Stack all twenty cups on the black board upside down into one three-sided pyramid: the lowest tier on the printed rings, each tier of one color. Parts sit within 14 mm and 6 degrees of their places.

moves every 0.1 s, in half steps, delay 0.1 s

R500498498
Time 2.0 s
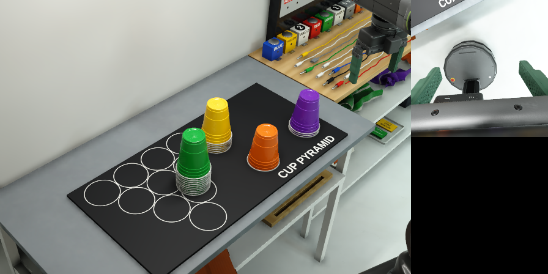C541 R603692530500600500590500543110e611606442

R500494498
R500480498e500482500
R501462498e500464500
R501452498e500454500
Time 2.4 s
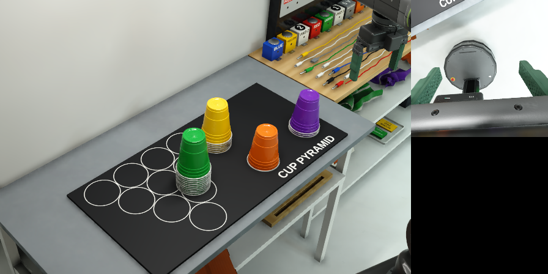C541 R603686530500600500590500543110e611602441

R500456498e500456500
R500464498e499458502
R500480498e499474502
hold
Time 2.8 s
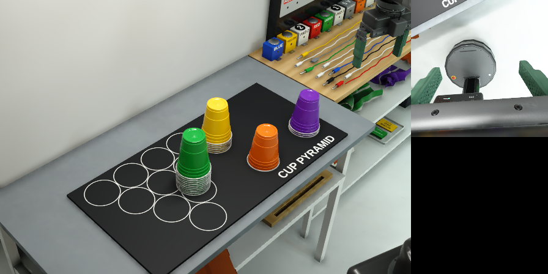C541 R603680530500600500590500543110e611594442

hold
hold
hold
hold
B504501506
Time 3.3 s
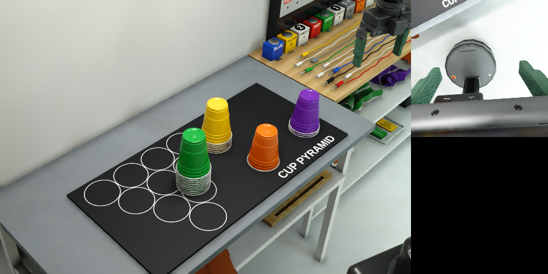C541 R603680530500600500590500543110e611594442

B512502520
B522504538
B530507552
B535509561
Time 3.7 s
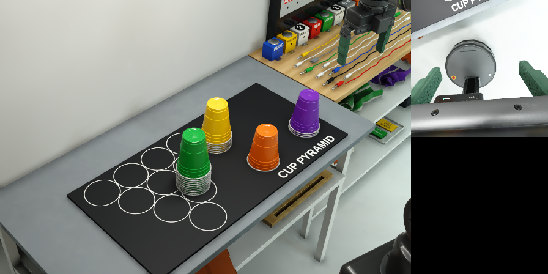C541 R586680534500600500586500552110e602594447

B537509565
B536508563
B532507555
B524506542
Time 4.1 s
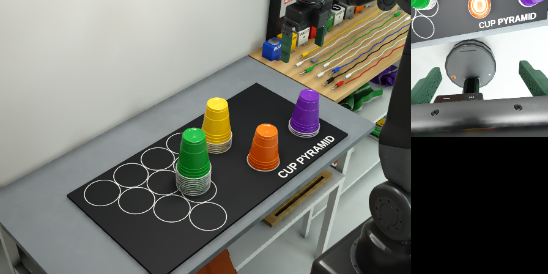C541 R552680537500600500575500567110e585594454

B514504525
hold
R505498497
hold
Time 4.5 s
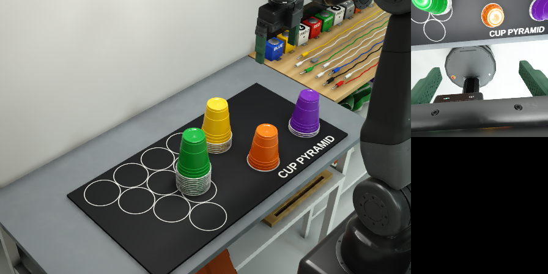C541 R544680536500600500572500570110e580594455

hold
hold
hold
hold
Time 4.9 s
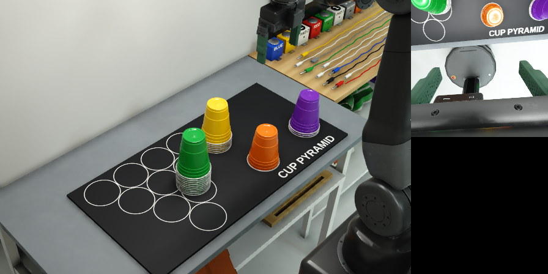C541 R544680536500600500572500570110e580594455

R494514508
R484534518
R473552531
R466564539500500500485
R461572542
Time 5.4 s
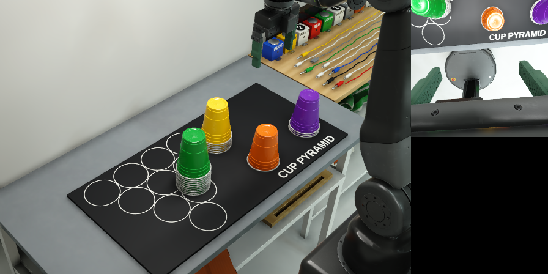C541 R540688541500600500572500570110e574597464

R459574545
R461576544
R461576544
R461574544
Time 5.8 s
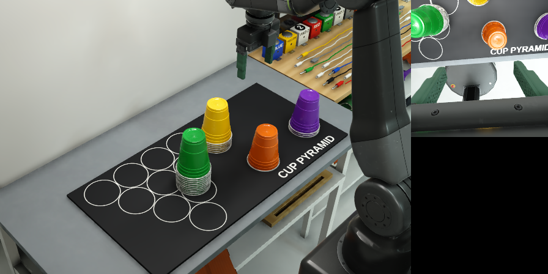C541 R531705551501600499572500570095e563605478

R461574544
R461576544
R461576544
R461576544
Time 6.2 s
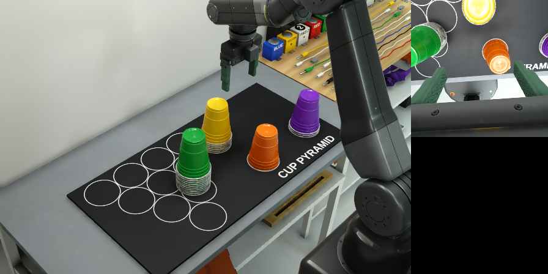C541 R523722561500600499572500570095e553616491

R461574544
R464566539
R471556534
R479542524
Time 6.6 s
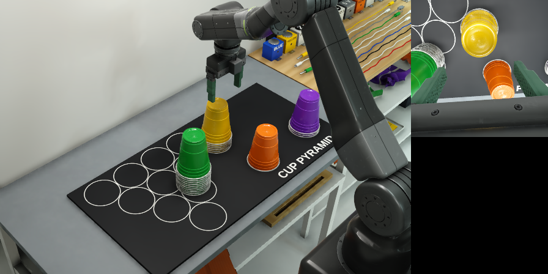C541 R514737570501600499572500570095e545628501

R485528516
R493512506
R498502500
hold
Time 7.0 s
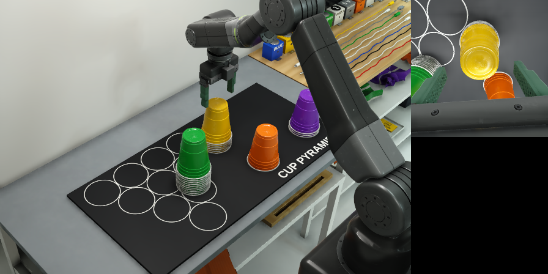C541 R512742573500600500572500570095e543632503

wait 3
R501496498
hold
hold
R501498498
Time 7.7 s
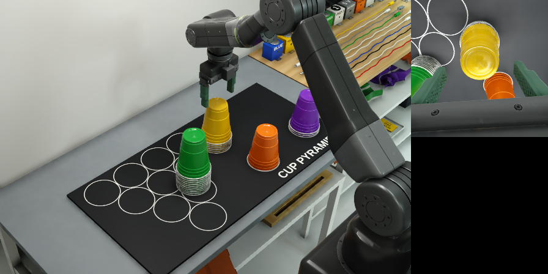C541 R512742573500600500572500570095e543632503

hold
R501502498500500500497
R500528498
R500558498
R500582500
R500590500
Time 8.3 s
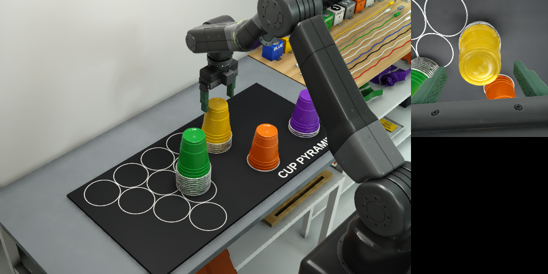C541 R512751573500600499572500570092e541638507

R502576500502500500497
R501552498
R500524498500500502497
hold
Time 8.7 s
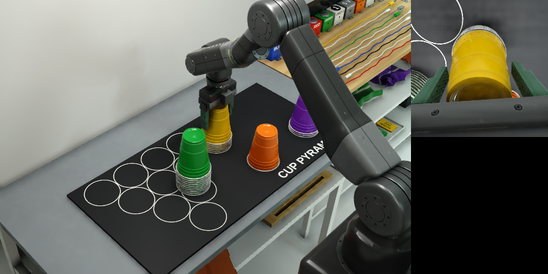C541 R512766574501600500572500570086e538645510

hold
R501496498500500500497
hold
R500498498500500500497
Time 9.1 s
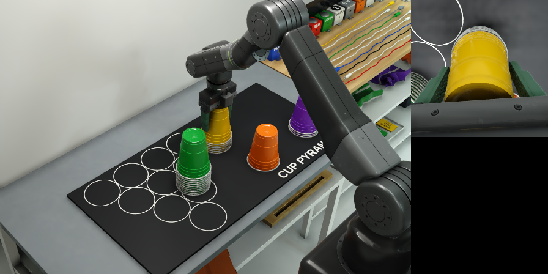C541 R512766574500600500572500570083e538645510

hold
R502498500500500500497
R505494503
R506490507500500500497
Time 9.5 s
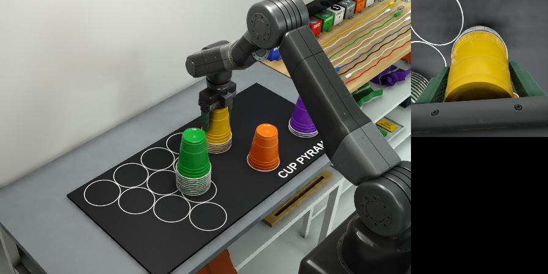C541 R512766574500600499572500570081e539645510

R510492516
R517496527502500500497
R525500537
R526498541500500500497
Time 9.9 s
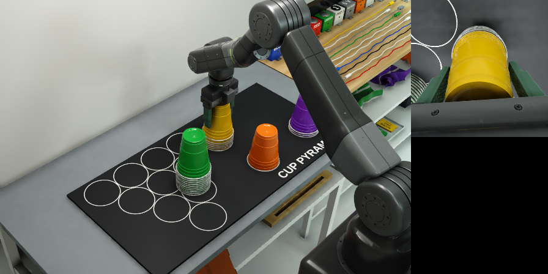C541 R515765580500600500572500570080e541646513

R523500534
R516504523
hold
hold
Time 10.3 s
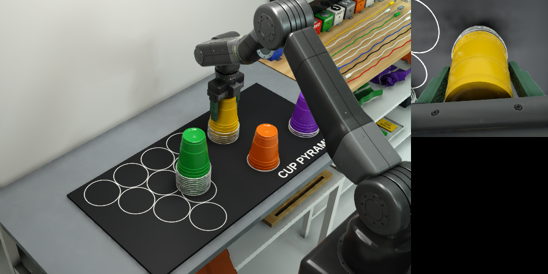C541 R518765585500600500572500570080e543649516

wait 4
R500500498500500500517
hold
hold
hold
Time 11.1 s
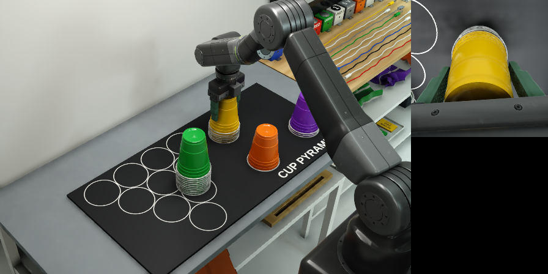C541 R518765585500600500572500570084e543649516

hold
hold
R501486498
R502466500
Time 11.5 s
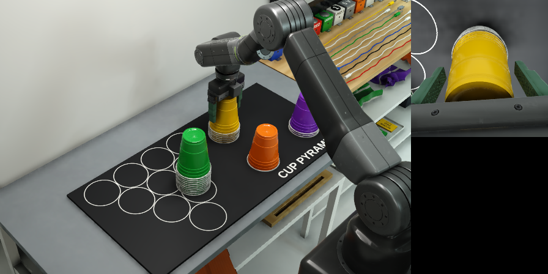C541 R518765585500600499572500570097e543649516

R502442500
R500420498
R495410487500500500497
R489410470
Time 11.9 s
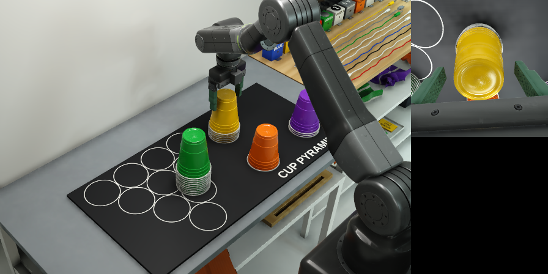C541 R518749585500600500572500570097e545640511

R479424447
R470446425
R462468410
R459480405
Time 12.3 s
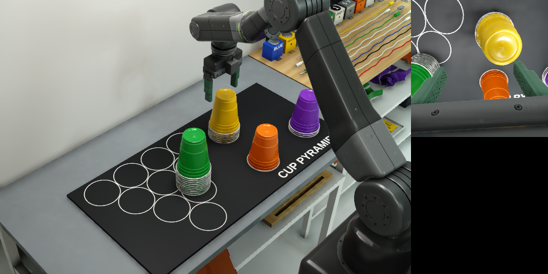C541 R511737568500600500572500570094e545628500

R461488405
R461494405
R461496405
R460496403
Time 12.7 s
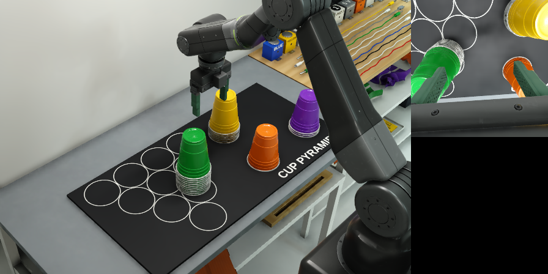C541 R503736550500600500572500570094e542620487

R464496410
R468498419
R474498436
R481498455
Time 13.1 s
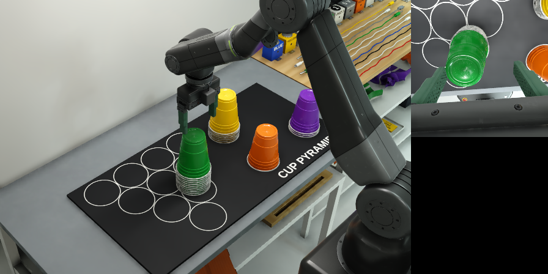C541 R496735533501600500572500570094e540616478

R490498474
R497498488
hold
hold
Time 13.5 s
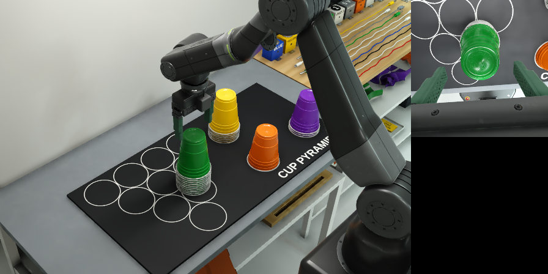C541 R495735529500600500572500570094e539615476

hold
hold
hold
R504500499
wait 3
R500526500500500500497
R500558500
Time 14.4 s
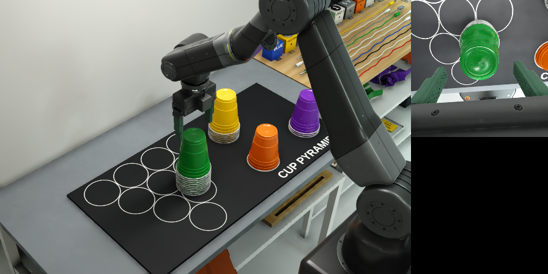C541 R495736530500600500572500570094e538616477

R500584500
R500588500
R502574500500500502497
R502550500
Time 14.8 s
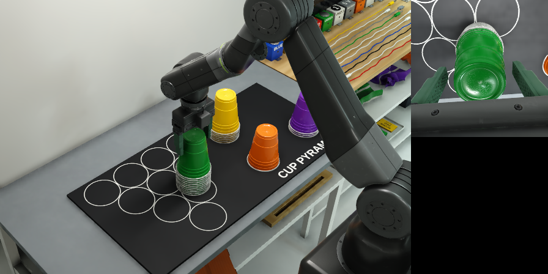C541 R494753530501600499572500570088e531625482

R502524500502500500497
hold
hold
R502498500500500502497
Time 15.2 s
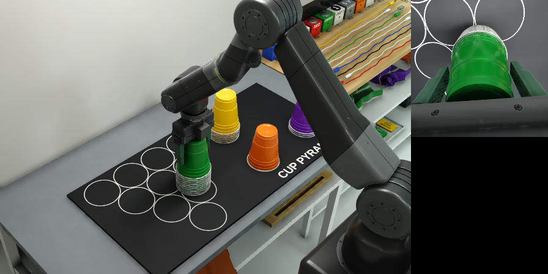C541 R494758530501600500572499570085e529627483

hold
R502498500500500500497
hold
R501498498500500500497
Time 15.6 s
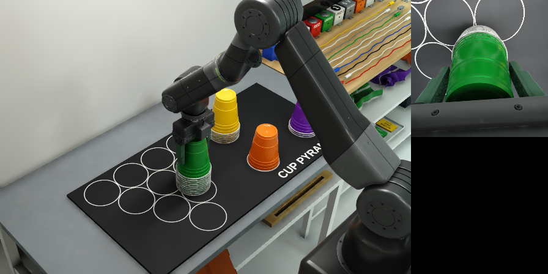C541 R494758530500600500572500570081e529627483

R501494494
R498492490500500500497
R493492481
R491496469500500500497
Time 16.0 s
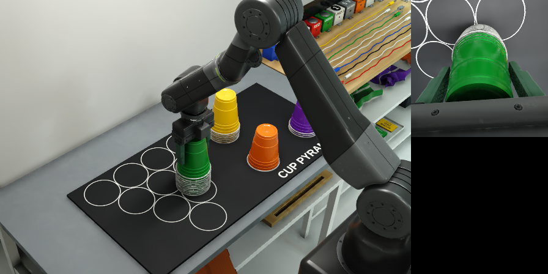C541 R494757529500600500572500570081e529626482

R485498456
R481498447500500500497
R480498441
R479498439498500500497
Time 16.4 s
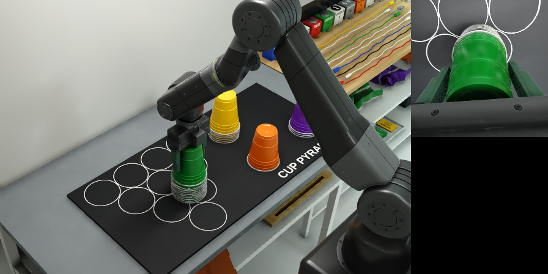C541 R490757519501600500572499570080e527625475

R477500438
R477498438
R479498437
R479498439
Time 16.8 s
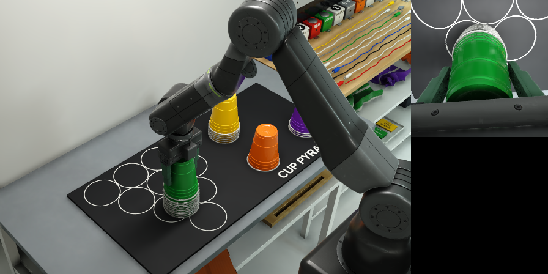C541 R485757506501600500572500570080e524623467

R477500440
R479500437
R479500437
R479498437
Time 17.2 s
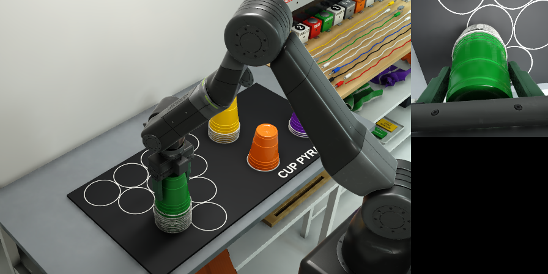C541 R480757492501600500572500570080e522622459

R477498440
R479498439
R480500443
R484500450
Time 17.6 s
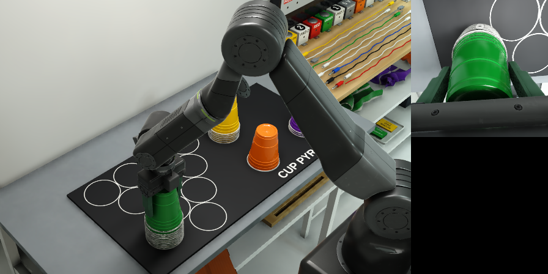C541 R475757479501600500572500570080e520622451

R487502464
R492502477
R499502488
hold
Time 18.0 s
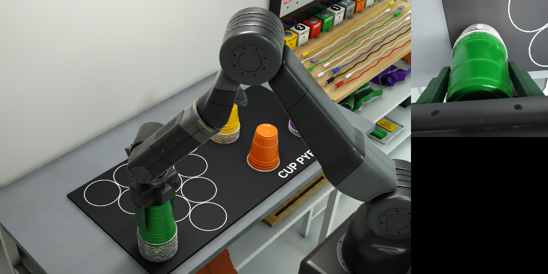C541 R472758472501600500572500570080e519623448

hold
hold
R502478500
R502454500
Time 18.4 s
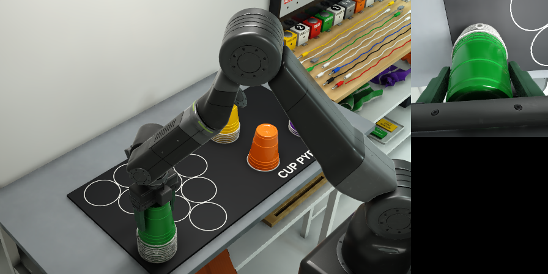C541 R472755472501600499572500570080e520622448

R502426501
R502410501500500500497
R502396501500500500497
R503392505500500500497
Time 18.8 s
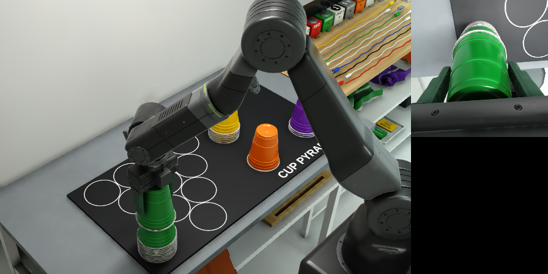C541 R472735472500600500572500570079e531612446

R506396525
R510412549500500500497
R514452577500500500497
R515492597500500500497
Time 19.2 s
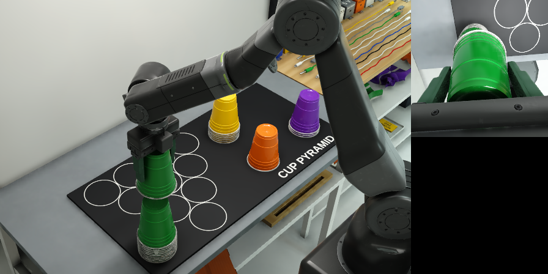C541 R474721485500600499572500570077e540607449

R515524605
R517540605500500500497
R518548601
R518548599502500500497
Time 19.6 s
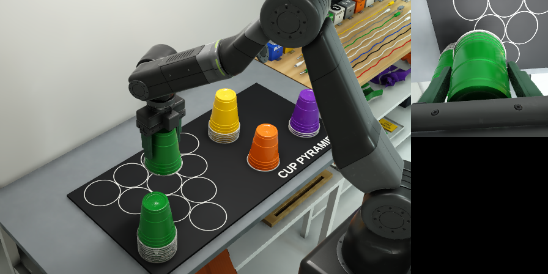C541 R477728504500600499572501570077e535612461

R516546599
R516544601
R518546601500500502497
R518546599
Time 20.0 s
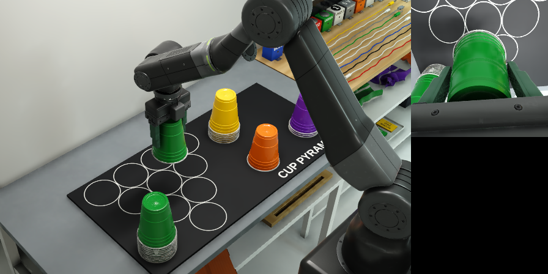C541 R480738526500600499572501570077e531621475

R516546599
R516548599502500500500
R516550599
R515550597
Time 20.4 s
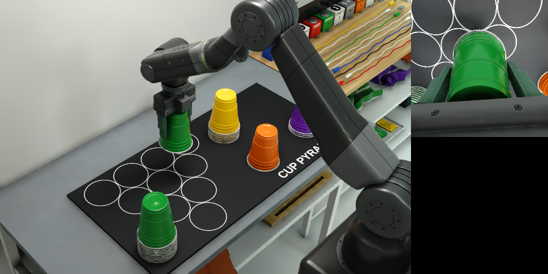C541 R483749548500600499572500570077e528634490

R515554595
R515558589
R513560581
R511560569
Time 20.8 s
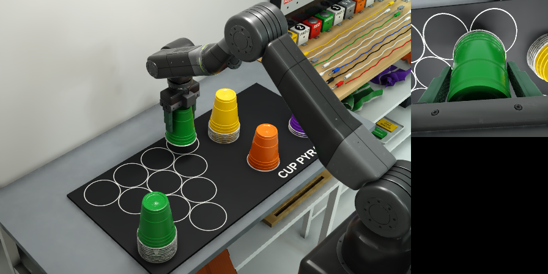C541 R485762568500600499572500570077e526650504

R507554546
R503542522
R502522508
R502506501
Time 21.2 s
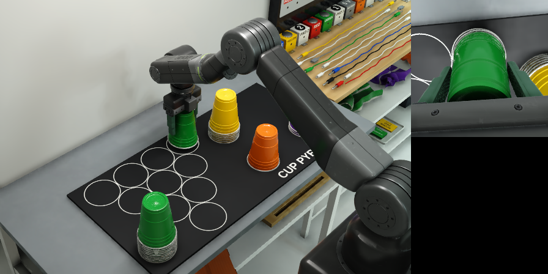C541 R486771575500600499572500570077e525660509

hold
hold
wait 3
R499498496
hold
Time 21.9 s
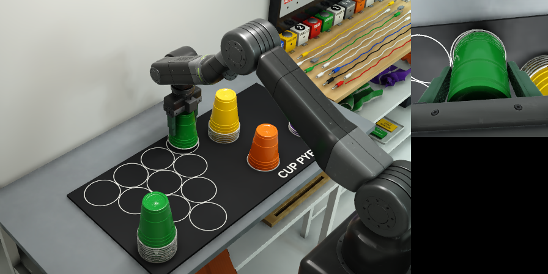C541 R486771574500600500572500570077e525660509

hold
hold
R502508500
R502516500
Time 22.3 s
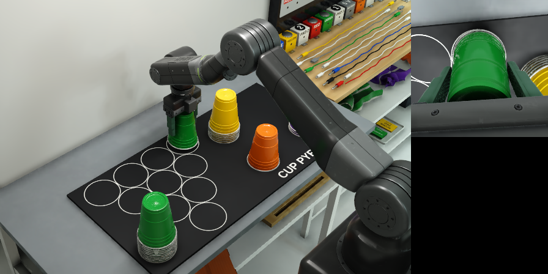C541 R486772574500600500572500570077e525660509

R502516500
R500506498500500500521
R501502498
hold
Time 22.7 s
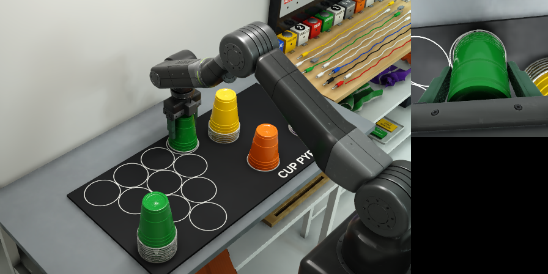C541 R486774574500600499572500570093e525662509

hold
R500494500
R500476500
R501454498
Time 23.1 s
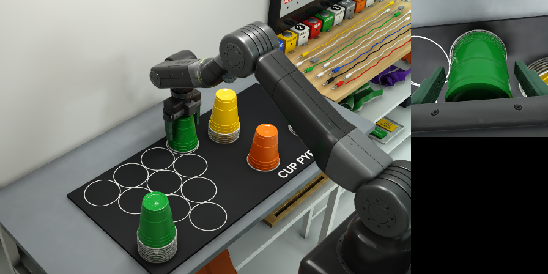C541 R486771574500600499572500570098e525661509

R501430494
R500414490500500500497
R499404478
R497404464
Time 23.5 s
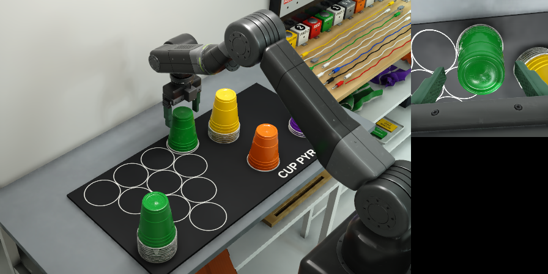C541 R486756572500600500572500570098e528649504

R493412444
R489426429500500500497
R488442415
R488458406500500500497
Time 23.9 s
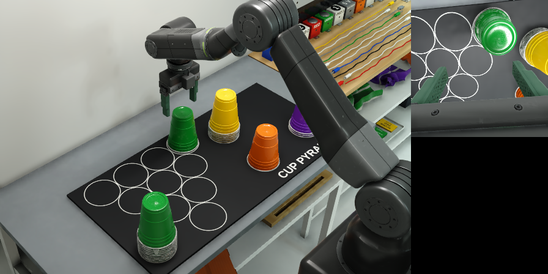C541 R484740558500600500572500570092e531633493

R488472400
R488480398500500500497
R487488396
R487496396498500500497
